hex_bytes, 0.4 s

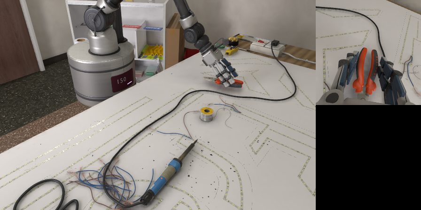R 321 530 1007, 64 70 -32, -45 0 -89, 59. Camera 585, 0 56 83, 100 1 0

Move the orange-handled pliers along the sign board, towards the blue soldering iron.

88885E70178E80987DB5C
